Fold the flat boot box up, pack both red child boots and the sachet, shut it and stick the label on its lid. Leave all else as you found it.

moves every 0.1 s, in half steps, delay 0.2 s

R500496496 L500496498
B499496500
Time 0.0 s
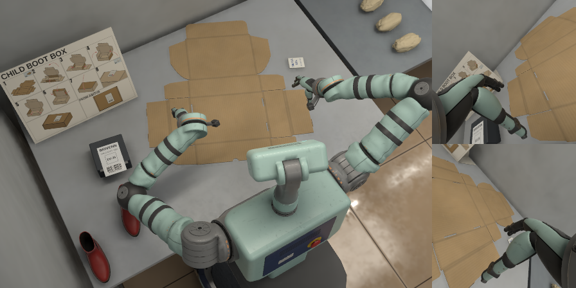C565 R591875471500600500451500587080t513490603i518589604m503590605e657789422 L488875440500600500549500413081t513510603i518411604m503410605e451863372

L498498496 B497486500
B493472500
B490459500
B488450500
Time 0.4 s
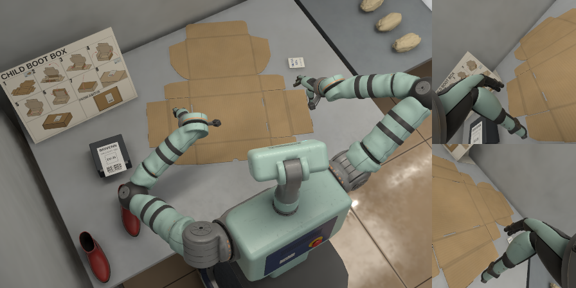C565 R594875472501600500451500587080t513490603i518589604m503590605e659789422 L490875440501600500549500413081t513510603i518411604m503410605e453862373

B487445500
B486443500
B487444500
B488450500
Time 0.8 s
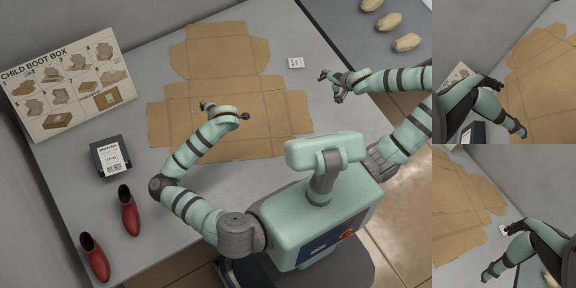C565 R618875479500600500451500587080t513490603i518589604m503590605e680789428 L515874447500600500549500413081t513510603i518411604m503410605e474862379

B490459499
B493471499
R492494495 B497484500
hold
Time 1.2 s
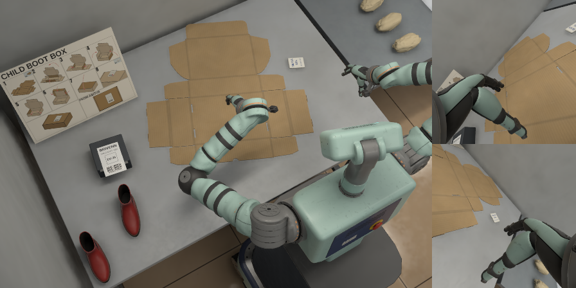C565 R639875484500600500451500587080t513490603i518589604m503590605e702789434 L536874453499600500549500413081t513510603i518411604m503410605e496863385

hold
hold
hold
L510494499
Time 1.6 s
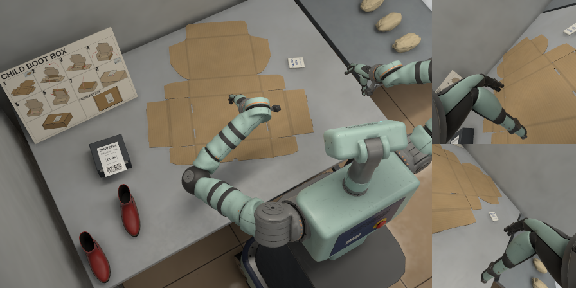C565 R640875485500600500451500587080t513490603i518589604m503590605e705789436 L536875453500600500549500413081t513510603i518411604m503410605e499863386

hold
hold
hold
hold
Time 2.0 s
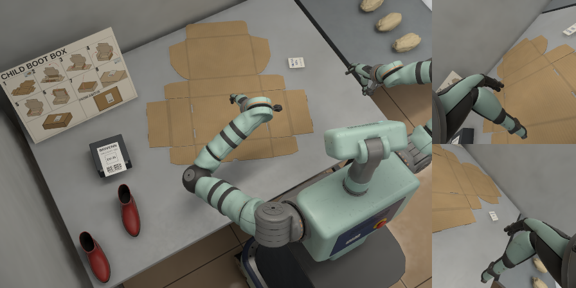C565 R641875485500600500451500587080t513490603i518589604m503590605e706789435 L538874454500600500549500413081t513510603i518411604m503410605e500862387

hold
hold
L504500500500500498500
L507504507500500496500e502498502
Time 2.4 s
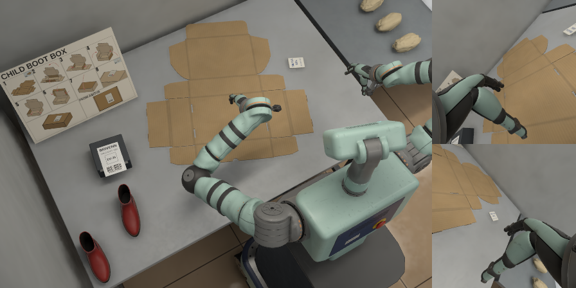C565 R640875485500600500451500587080t513490603i518589604m503590605e705789435 L537875454500600500549500413081t513510603i518411604m503410605e500862386

L509510513503498494500e499492506
L512514521505498492500e499490506
L515518528505498490500e501490508
L516520536507500489500e501486508
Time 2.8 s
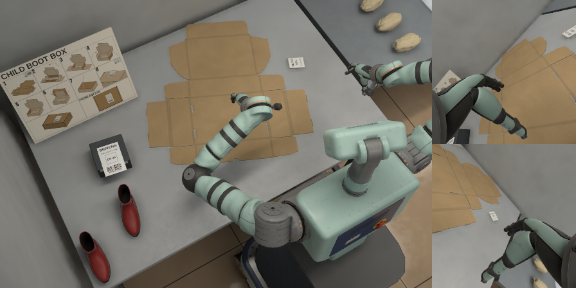C565 R640875485500600500451500587080t513490603i518589604m503590605e705789435 L539877456503600501550499413081t513510603i518411604m503410605e500862387

L517524544511502489500e499486508
L514524552515502490500e499482510
L512524560521506490500e499482510
L509522567525510493500e499478510
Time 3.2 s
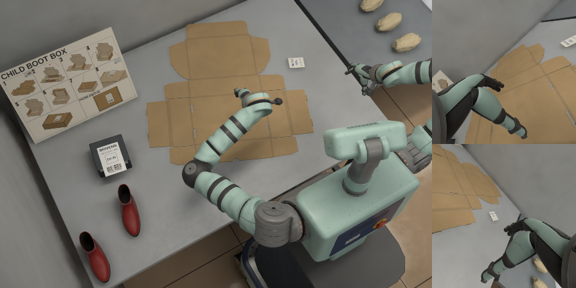C565 R640875485500600500451500587080t513490603i518589604m503590605e706789435 L543881464510599506549500413081t513510603i518411604m503410605e500859389

L504520571529514495500e501476512
L498518572532520500500e499476510
L493514568534528504500e499474510
L489508563535534508500e499472510
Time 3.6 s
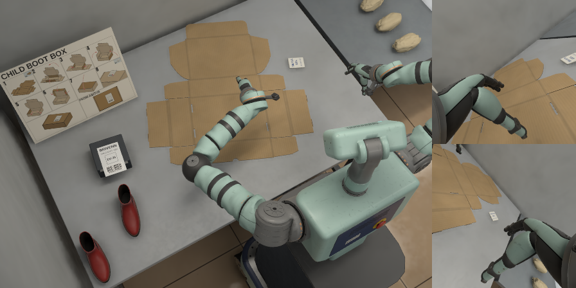C565 R640875485500600500451500587080t513490603i518589604m503590605e706789435 L544888482516596524542515411081t513510603i518411604m503410605e500853392

L488506555535540514500e501472510
L485506543530546517500e501472510
L481508528526552521500e499472510
L478510514521556524500e501472508
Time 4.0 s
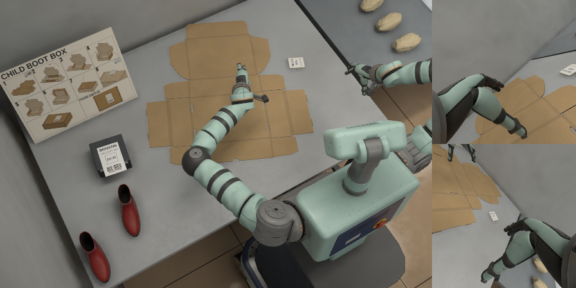C565 R640875485500600500451500587080t513490603i518589604m503590605e706789435 L543890495517590540519537409081t513510603i518411604m503410605e500847394

L474514497515558528500e501470508
L466518482509558529500e503468508
L459520467499556528500e503470508
L450518456491554527500
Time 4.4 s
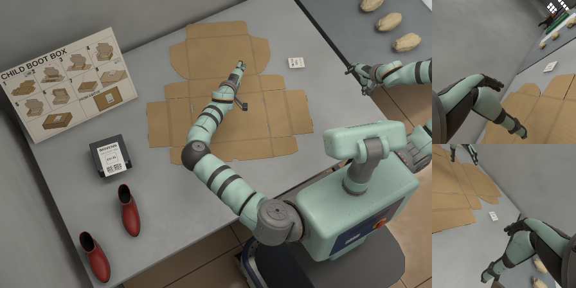C565 R640875485500600500451500587080t513490603i518589604m503590605e706789435 L537894499518587546467550420081t513510603i518411604m503410605e499840396

L443520448485550527500
L438514443481544524500
L436508439478538522500
L436500441476532519500
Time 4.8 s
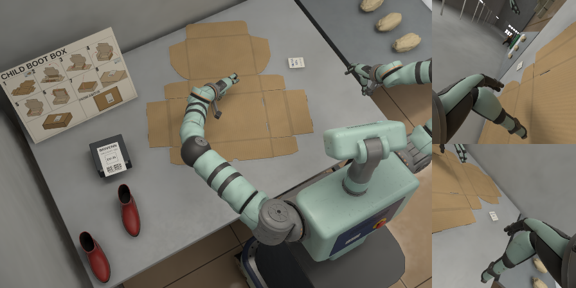C565 R640875485500600500451500587080t513490603i518589604m503590605e706789435 L525899489515593533429534438081t513510603i518411604m503410605e499834397

L438494443476526517500
L443490448476520514500
L453488455479516512500
L464488464483512508500
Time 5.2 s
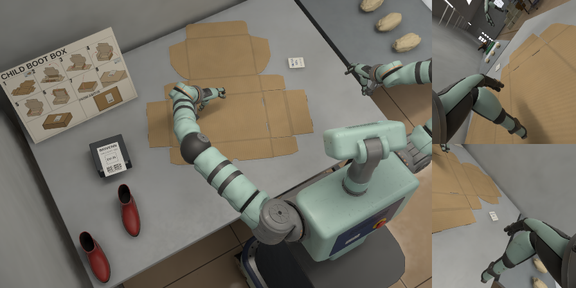C565 R640875485500600500451500587080t513490603i518589604m503590605e706789435 L511900476507599514413513452081t513510603i518411604m503410605e499828397

L473488473487506507500
L484492482491504505500
L495494491496502502500
hold
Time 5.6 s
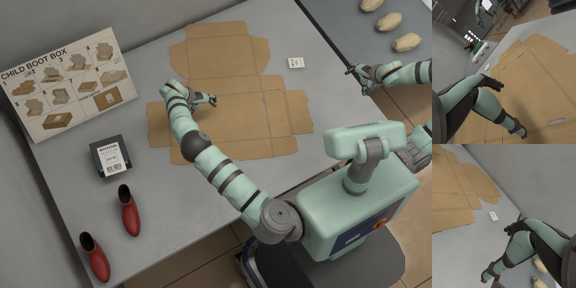C565 R640875485500600500451500587080t513490603i518589604m503590605e706789435 L504899469502600502410503458081t513510603i518411604m503410605e499826397

L500496496
hold
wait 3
L503494494
hold
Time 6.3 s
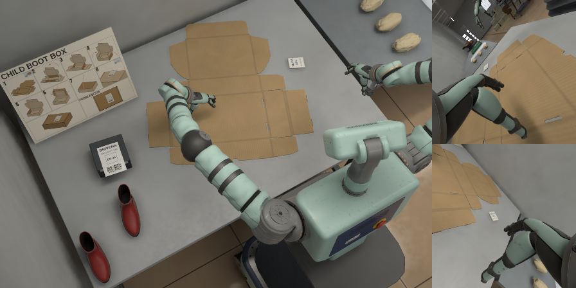C565 R640875485500600500451500587080t513490603i518589604m503590605e706789435 L503898468501600501409501458081t513510603i518411604m503410605e500825397

hold
hold
hold
R502496502502502504500
R503496508501506508500
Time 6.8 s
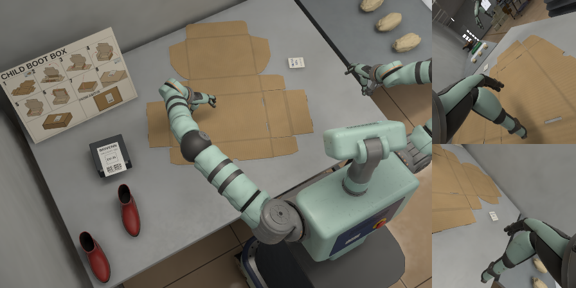C565 R640875485500600500451500587080t513490603i518589604m503590605e706789435 L503898468501600501409501458081t513510603i518411604m503410605e499825397

R502496516500508514500
R499496524502510520500e530542505
R495500528503512526500e537560508
R487506531500512532500e535570514
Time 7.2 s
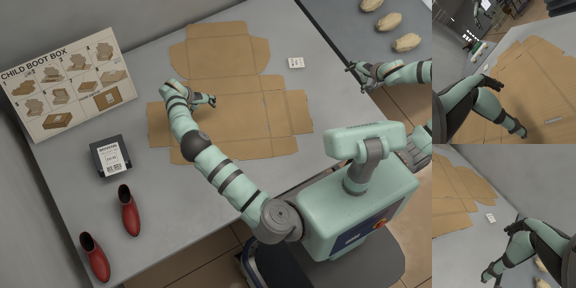C565 R640875489492600501456496589080t513490603i518589604m503590605e708791435 L503898468501600501409502458081t513510603i518411604m503410605e499825397

R474514531498510536500e527582525
R453524525496506538500e518592536
R430530518492502537500e501598550
R404534510490494537500e479594562
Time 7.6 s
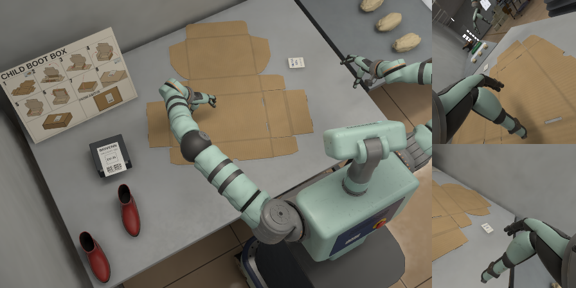C565 R635878496467594501465487593080t513490603i518589604m503590605e715805438 L503897468501600501409501458081t513510603i518411604m503410605e499825397

R378534495490486533500e452586573
R356534476491478527500e429574583
R340532456492468521500e406556586
R338528436495460511500e384532584
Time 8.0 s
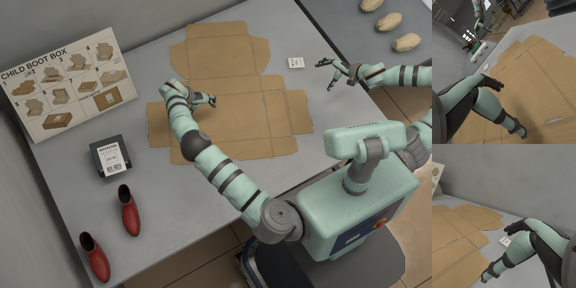C565 R615885497446584492464486592080t513490603i518589604m503590605e710825451 L503898468501600500409501458081t513510603i518411604m503410605e499825397

R346524421502456502500e367506576
R361522414507452495500e354480564
R385522415513452487500e350456548
R414522426520454482500e354438528
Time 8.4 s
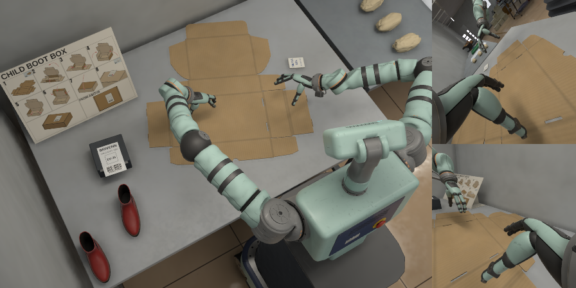C565 R576893481445578470437485576080t513490603i518589604m503590605e686833469 L503898468501600501409501458081t513510603i518411604m503410605e499824397

R440520445527456477500e364428509
R461518468531460473500e370418490
R479510490533466471500
R491502507535472474500
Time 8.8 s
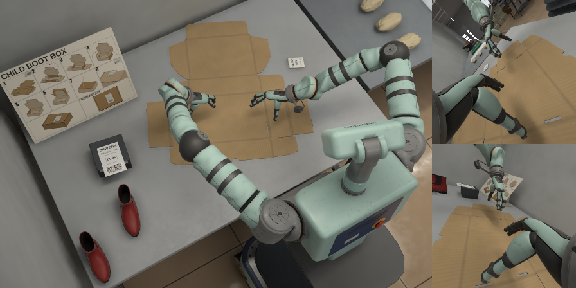C565 R559899467469590469413486547080t513490603i518589604m503590605e655821475 L503898468501600501409501458081t513510603i518411604m503410605e499824397

R498496520533478475500
R503488528530482479500e434444463
R505486527524488485500e449454466
R504486521517492488500
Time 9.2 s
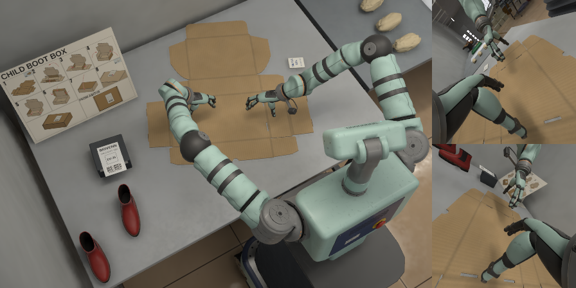C565 R558900470491599489403494525080t513490603i518589604m503590605e634804469 L503898468502600501409502458081t513510603i518411604m503410605e499824397

R503488512511496493500
hold
R502496498502500500500
hold
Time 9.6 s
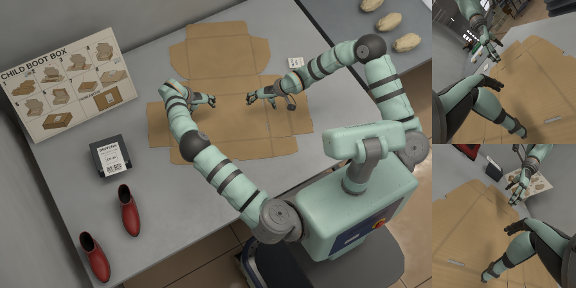C565 R558898475499600500402499520080t513490603i518589604m503590605e626797463 L503898468502600501409502458081t513510603i518411604m503410605e499824397

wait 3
L502496496
R504494496
hold
hold
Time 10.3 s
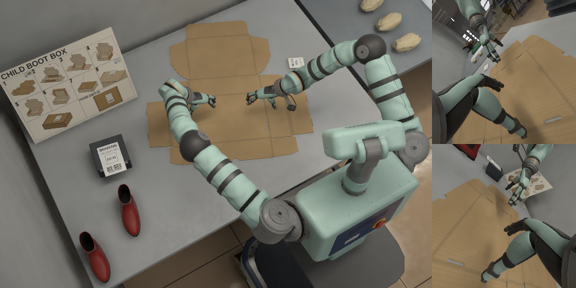C565 R558898474498600500402498520080t513490603i518589604m503590605e626796463 L503898468501600501409502458081t513510603i518411604m503410605e499824397

hold
R500512498 L502510498
R500528500 L502528498
R500548500 L502548498
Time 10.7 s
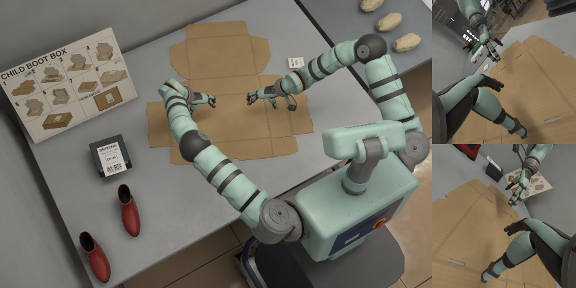C565 R558898474498600500402498520080t513490603i518589604m503590605e626796463 L503898468501600501409502458081t513510603i518411604m503410605e499824397

R500564500 L502564498
R502568500 L504568498
R502562500 L504562498
R502546498 L504544496
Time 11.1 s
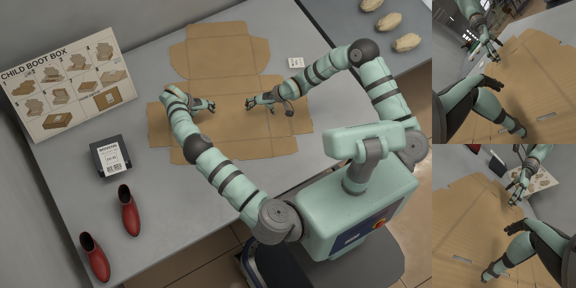C565 R558910475499600500402499520080t513490603i518589604m503590605e624805466 L503910468502600500409502458081t513510603i518411604m503410605e501833399

R502528496 L502526496
R502516496 L503514494
R502510498 L505510492
R511504495500496500500 L514504485500496500500
